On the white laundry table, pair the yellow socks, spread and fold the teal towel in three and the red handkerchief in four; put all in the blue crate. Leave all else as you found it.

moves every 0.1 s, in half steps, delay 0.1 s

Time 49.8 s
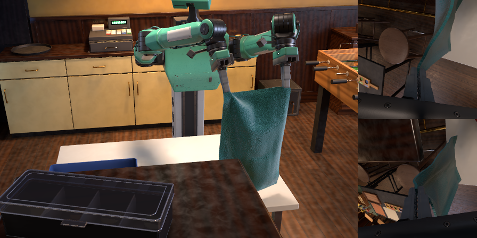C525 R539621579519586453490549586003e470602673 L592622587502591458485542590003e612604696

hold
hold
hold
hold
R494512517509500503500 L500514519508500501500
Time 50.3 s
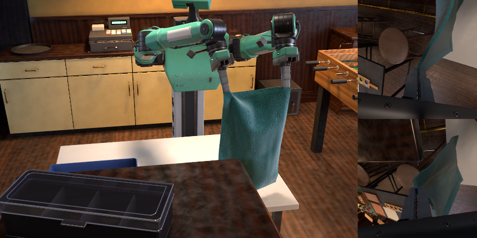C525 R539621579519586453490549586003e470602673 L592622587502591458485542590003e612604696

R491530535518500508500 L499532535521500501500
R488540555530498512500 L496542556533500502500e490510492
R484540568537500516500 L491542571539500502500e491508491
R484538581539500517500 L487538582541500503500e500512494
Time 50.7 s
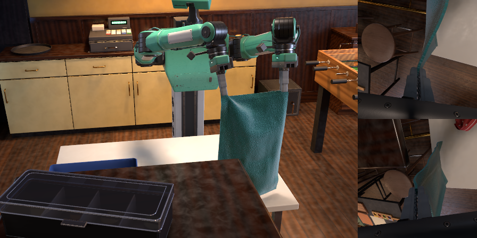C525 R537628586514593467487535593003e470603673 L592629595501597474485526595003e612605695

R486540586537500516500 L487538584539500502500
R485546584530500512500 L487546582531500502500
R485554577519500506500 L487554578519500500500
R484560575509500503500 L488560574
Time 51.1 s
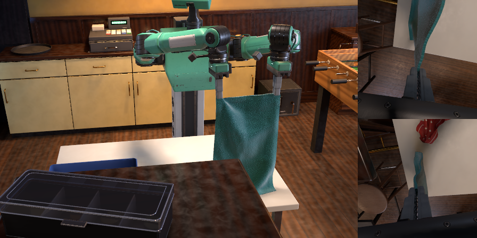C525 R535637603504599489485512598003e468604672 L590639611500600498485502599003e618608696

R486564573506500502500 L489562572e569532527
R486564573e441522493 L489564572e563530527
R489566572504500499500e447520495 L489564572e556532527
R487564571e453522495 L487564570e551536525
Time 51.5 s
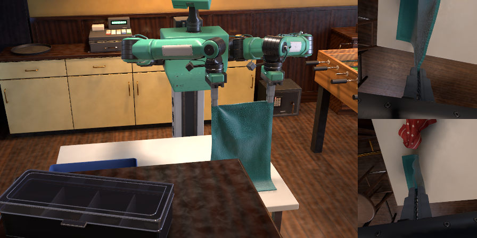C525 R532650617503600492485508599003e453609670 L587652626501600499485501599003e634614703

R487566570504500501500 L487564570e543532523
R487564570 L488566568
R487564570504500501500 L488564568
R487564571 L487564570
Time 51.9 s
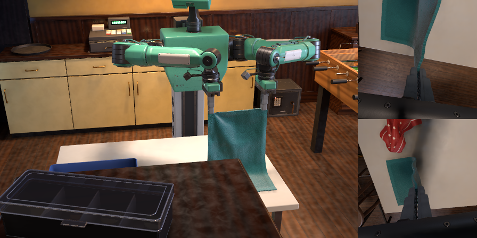C525 R530665631502600493485507599003e443613669 L585666640500600499485501599003e644621709

R487564570 L487562570
R487562570502500501500 L487564570
R487562570504500501500 L488564568e525526521
R488562568504500501500 L491564566e523526520
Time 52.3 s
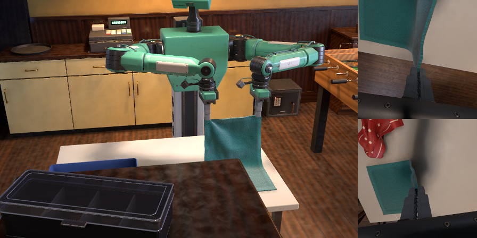C525 R528680647501600495485505599003e436619669 L582682656500600499485501599003e653629716

R487564570 L490564568e521528520
R487564570502500501500 L488562568e521528520
R487564570504500501500 L488562568
R487564570 L487564570
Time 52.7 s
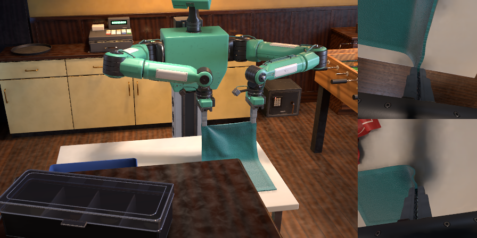C525 R526694662501600497485503599003e433625669 L580696670500600499485501599003e658635720

R487564570504500501500 L488564568
R487564570e501526496 L488564568
R488562568502500501500e506526496 L488564568
R487564570502500501500 L489566570
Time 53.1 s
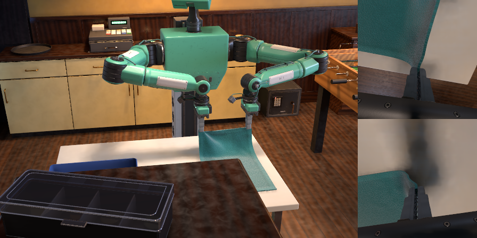C525 R524706674500600498485502599003e433630668 L578708682500600500485501599003e660640722

R487562570504500501500 L488562568
R488562568 L488562568502500501500
R489560566 L487560565
R488552561 L491554560
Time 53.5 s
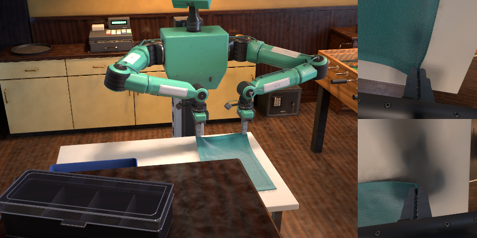C525 R521722690499600500485500599003e435640667 L576723698500600500485500599003e662649726

R487544557502500501500 L490546556e501526504
R490536549 L491536547e497520501
R493528540500500500510 L493528540500500500510
R496516526 L496516526
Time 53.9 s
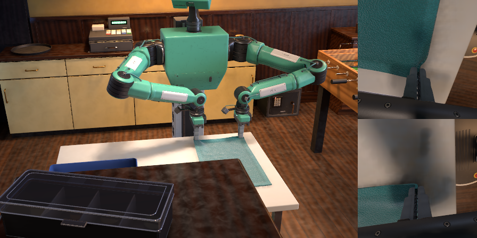C525 R520729699499600500485500599005e437645667 L574731707500600500485500599003e662654726

R496504511 L498506512
hold
L497498501
hold
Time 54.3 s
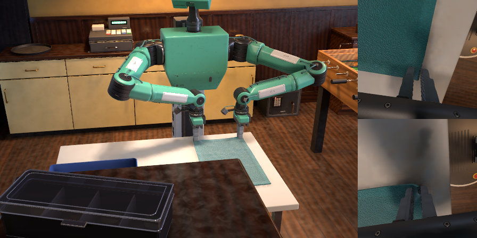C525 R519731701499600500485500599013e438647667 L574733709500600500485500599013e662655727

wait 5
R500500500 L498498499
hold
hold
R497498501
hold
hold
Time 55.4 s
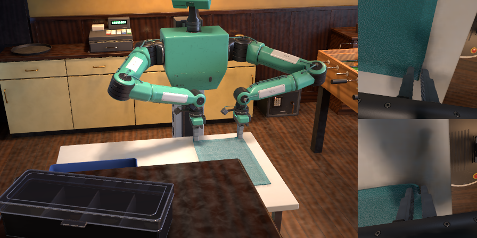C525 R519731701499600500485500599013e438647667 L574733709500600500485500599013e662655727

R499502502 L499498504
R501504504501500498511 L497498508500500500511
R497502520 L495498522
R493494534 L494494536
R492470537e505484497 L494472538503500499500
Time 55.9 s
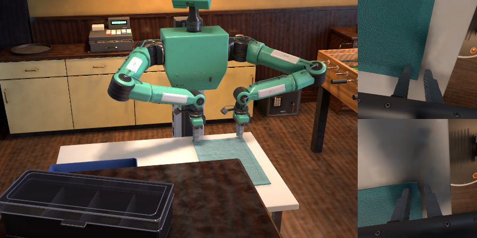C525 R519732702500600500485500599024e438648667 L574732710500600500485500599024e662656727

R496448524e501464496 L496448524507500498500
R503442484 L501442484507500498500
R509454442 L508454444506500500500
R513472411 L512470413502500501503
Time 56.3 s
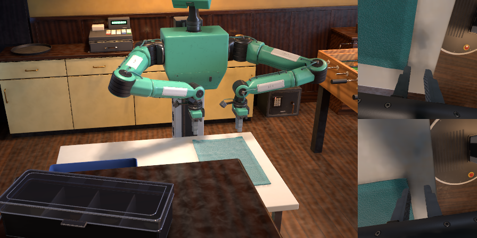C525 R519722704500600500485500599024e437641667 L574723712501600504485496599024e662650726

R514488399500500500503 L514484399
R515494398 L515494398e488482479
R516494396 L515494398
R515494398e504490499 L514494399
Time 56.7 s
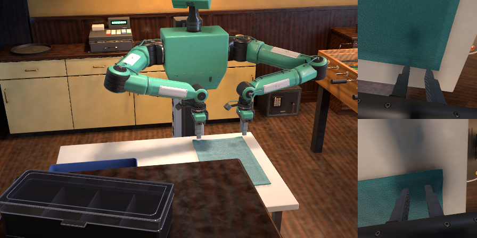C525 R522719685500600501485499599027e434639667 L576720694500600505485495599027e661647724

R515494398 L517492398
R515494398 L518492396
R515496398 L515494398496500501503
R515496398 L514494399
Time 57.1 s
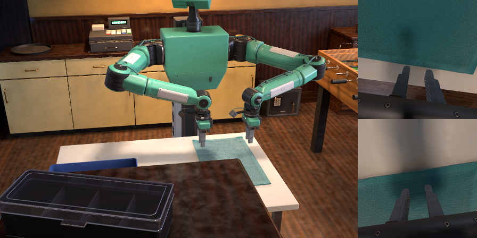C525 R525718663500600501485499599027e436638667 L580719672500600505485495599027e656646718

R516494396498500499503 L515494398e466494463
R517492398 L515492398
R515494398 L515492398
R516494396 L515494398496498499500
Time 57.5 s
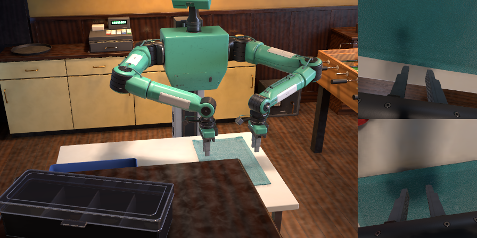C525 R528717641500600501485499599030e441639666 L584718650500600503485497599030e650645711

R516494396 L515494398
R515494398 L514494399e439504455
R515494398 L514496399498500499503e430506451
R516496402 L515496404e428508457
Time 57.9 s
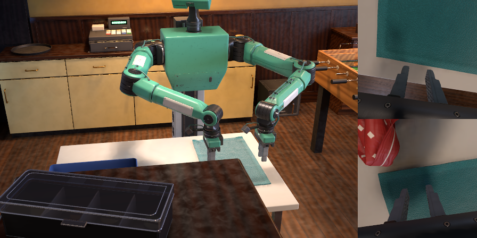C525 R532716619500600502485498599030e453642665 L587717628500600503484497599030e639646702

R516502408 L514504412e422514457
R510518438 L509518440496500499500e439518469
R504530468 L502532467e456524481
R501522490 L501524490498500499500
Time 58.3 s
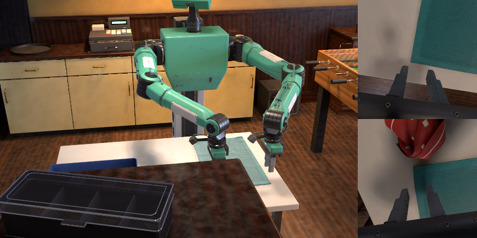C525 R535719600500600502485498599030e471648666 L590720609500600502484498599033e624649694

R500508500
L499498502
hold
hold
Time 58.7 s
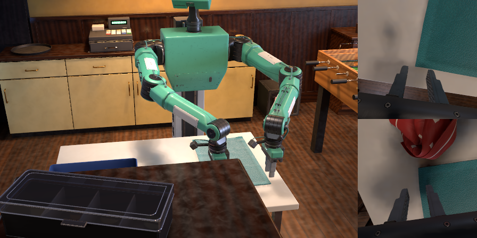C525 R535721599500600501485499599030e472649666 L590722608500600501484499599033e623650694

R497502503 L497502503
R491522508 L494520504500502500500
R484542510500502500500 L491542503
R482550511 L491550503500502500500
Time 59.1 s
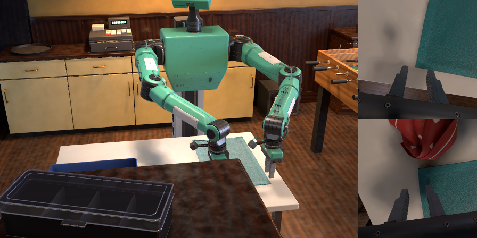C525 R534723599500600501485499599030e471649666 L590724608500600501485499599033e623651693

R484546510500502500500 L491546503
R489534509 L492532504498502499500
R492522506 L494522504
R494512504500500500503 L499510504
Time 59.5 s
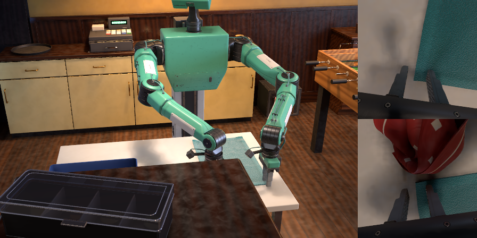C525 R531733600500600501486499599030e469654666 L588734608500600501486499599033e620657693

R497510503500500500503 L499508504
R497506503 L499506502
R497506503500500500491 L499506502502500501492
R496506505 L498506506
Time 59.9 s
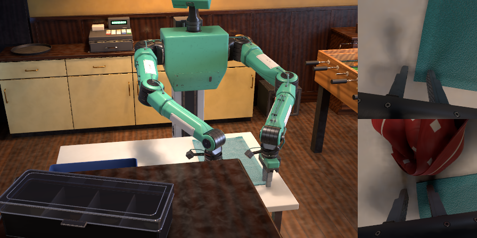C525 R531733601500600501486499599033e469655666 L588734608500600501486499599033e620657693

R497504508500500500492 L497504508500500500491
R496504511 L498504512
R496504511500500500493 L498504512498500499492
R496502513 L498504512
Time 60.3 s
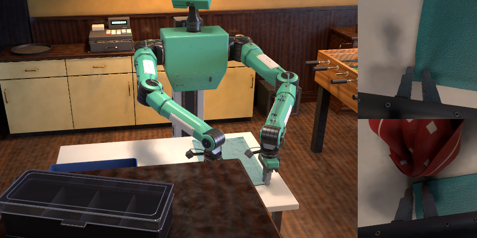C525 R531733602500600502487499599016e468654666 L588734609500600501486499599016e620657693

R498504512 L498504512
R496504511 L498504512
R496502511 L500504513
hold
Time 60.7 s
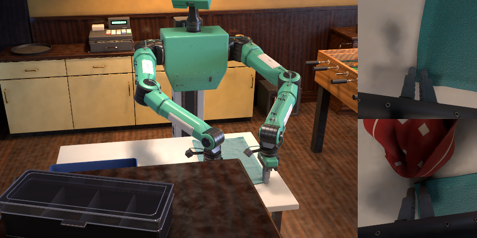C525 R531732603500600501487499599009e465654666 L587734611500600500487500599008e623657694

R498504506 L500502506
R499504504500500500495
hold
hold
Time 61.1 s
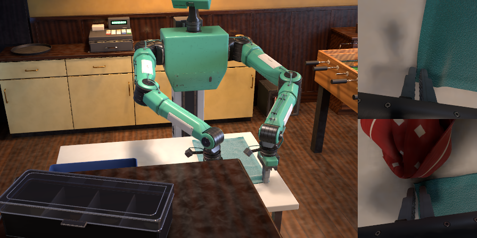C525 R530732604500600501487499599005e464654666 L587733612500600500486500599008e624657695

hold
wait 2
R500506506499500502506 L501504504500500500497
hold
hold
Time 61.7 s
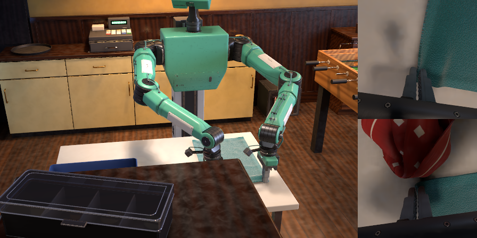C525 R530732604500600501487499599004e464653666 L587733612499600500487500599004e624657695

hold
R499504504
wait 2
R497480514500500500507 L501480515501500498507
R497454528 L499454527
R492428548500500500507 L495428547501500498507
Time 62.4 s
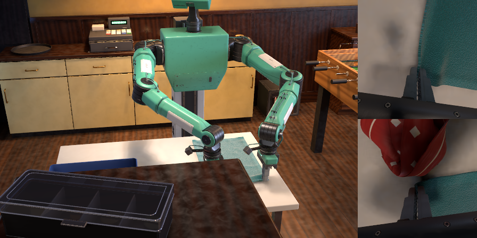C525 R530730605500600501487499599003e463652666 L587731613500600500487500599003e625656695

R491414566 L491416565
R488420580 L490420581e557458532
R487434590 L489434591e554462533
R486454599 L488454599e554476539
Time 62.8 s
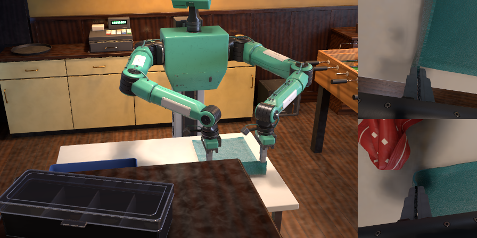C525 R529714619500600500487500599003e450642665 L586715627501600500487500599003e637648701

R486474605 L486474605e550490540
R485500609 L486500607e547500541
R486526607 L486524605e539510536
R486544599 L488544599
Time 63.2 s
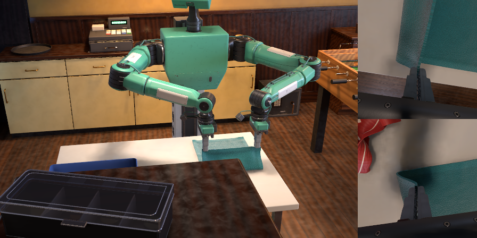C525 R526711641500600500487500599003e439636666 L583712648500600500487500599003e649644710

R488554593 L489554591
R491560577 L489560577
R491560560502500501500 L492560561
R492556542 L494556542
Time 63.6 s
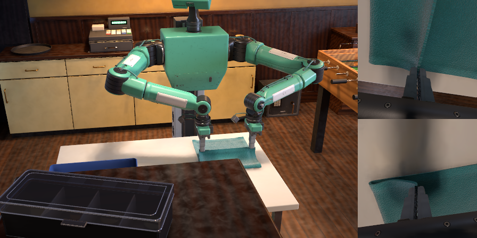C525 R524723658500600500487500599003e435641667 L581724666500600501487499599003e655649717

R495548528500500500510 L495546528500500500510
R496530518 L497528516
L499510508
R498498506 L498498506
